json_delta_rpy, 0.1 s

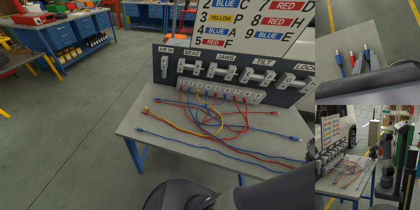R 282 -377 17, -2 -58 -82, -100 2 1, 16. Base. Camera 17 176 531, 66 20 -73, 29 -96 0

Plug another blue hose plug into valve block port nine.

{"arm": {"position": {"x": 0.6, "y": 1.3, "z": 9.0}, "rotation": {"roll": 0.0, "pitch": 0.0, "yaw": 0.5}, "grip": 0.00}}
